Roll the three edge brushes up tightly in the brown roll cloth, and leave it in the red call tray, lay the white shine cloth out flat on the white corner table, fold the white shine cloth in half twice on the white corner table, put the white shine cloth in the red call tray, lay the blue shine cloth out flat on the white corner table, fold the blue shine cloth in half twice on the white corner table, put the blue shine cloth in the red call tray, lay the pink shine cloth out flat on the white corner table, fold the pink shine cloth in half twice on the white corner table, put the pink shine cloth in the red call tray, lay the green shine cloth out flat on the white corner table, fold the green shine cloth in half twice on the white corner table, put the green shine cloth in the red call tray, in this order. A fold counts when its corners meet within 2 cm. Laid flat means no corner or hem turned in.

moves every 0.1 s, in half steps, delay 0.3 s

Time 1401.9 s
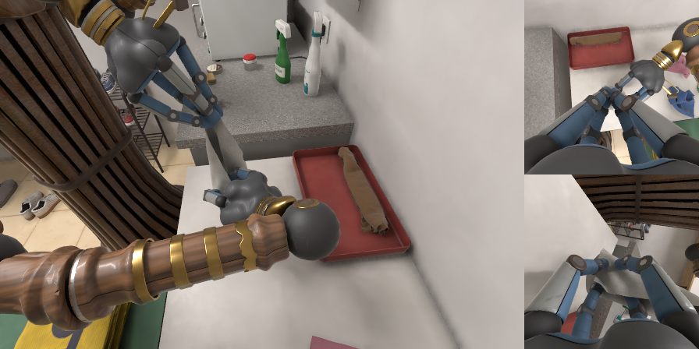C547 R476610334443553563521435573022t500479679i521500679m500520679r480500679e413565272 L475561344561579498554456428000t500507682i511498684m500489682r489499682e480497438

hold
R502498500
R504496498
R506496494
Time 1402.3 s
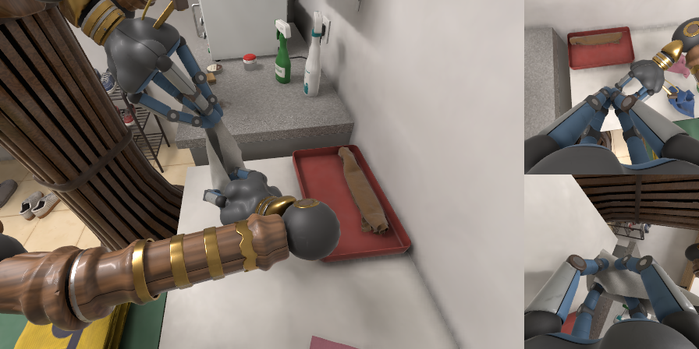C547 R476610334443553563521435573022t500479679i521500679m500520679r480500679e413565272 L475561344561579498554456428000t500507682i511498684m500489682r489499682e480497438

R507496491
R509494489
R509494489
R509494491
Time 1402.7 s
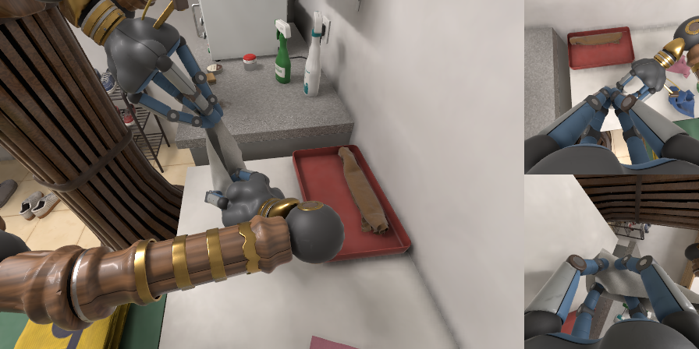C547 R478610332443553563521435573022t500479679i521500679m500520679r480500679e414564273 L475561344561579498554456428000t500507682i511498684m500489682r489499682e480497438

R507494493
R506496496
R504496498
R500498500502500498500
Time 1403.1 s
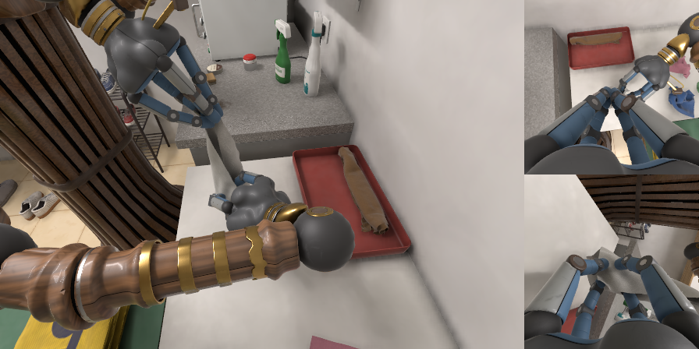C547 R480609329443553563521435573022t500479679i521500679m500520679r480500679e416563275 L475561344561579498554456428000t500507682i511498684m500489682r489499682e480497438

R498498502
R498498502500500500500
hold
hold
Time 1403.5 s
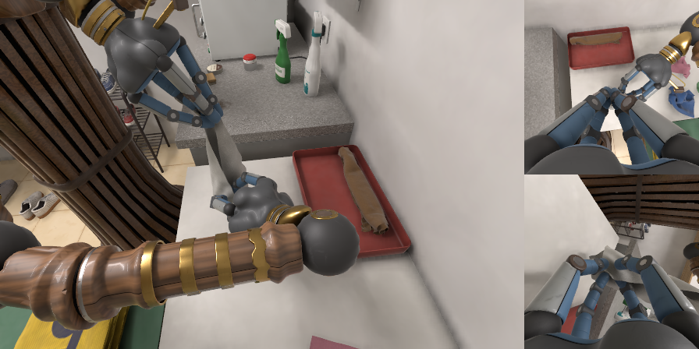C547 R481609329444553564521434573022t500479679i521500679m500520679r480500679e416563275 L475561344561579498554456428000t500507682i511498684m500489682r489499682e480497438

hold
hold
hold
hold
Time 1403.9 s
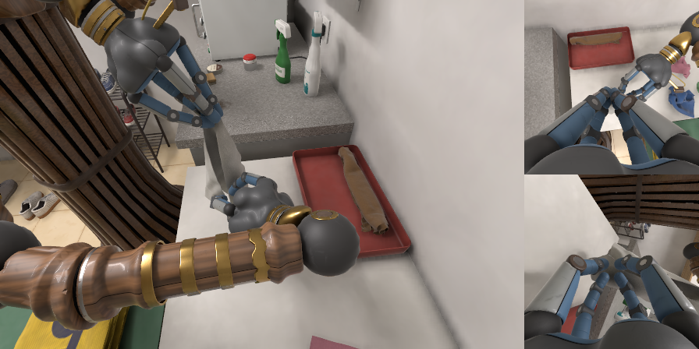C547 R481609329443553563521435573022t500479679i521500679m500520679r480500679e417563275 L475561344561579498554456428000t500507682i511498684m500489682r489499682e480497438

hold
hold
hold
hold
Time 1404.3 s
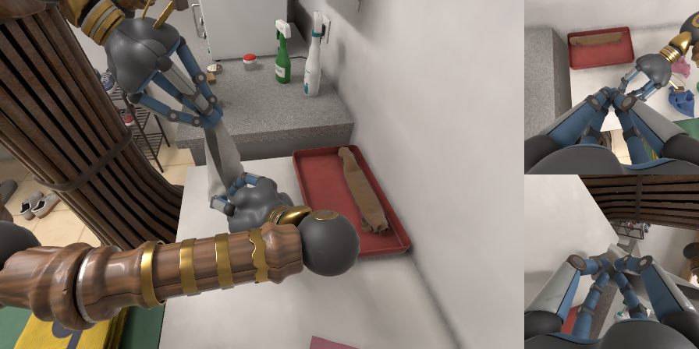C547 R481609329443553563521435573022t500479679i521500679m500520679r480500679e417563275 L475561344561579498554456428000t500507682i511498684m500489682r489499682e480497438

hold
hold
hold
hold
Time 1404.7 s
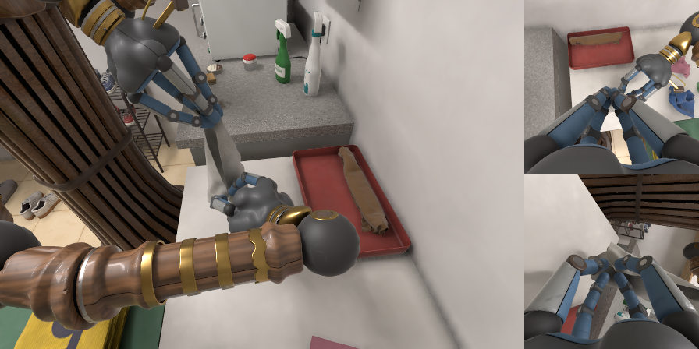C547 R481609329443553563521435573022t500479679i521500679m500520679r480500679e417563275 L475561344561579498554456428000t500507682i511498684m500489682r489499682e480497438

hold
hold
hold
hold
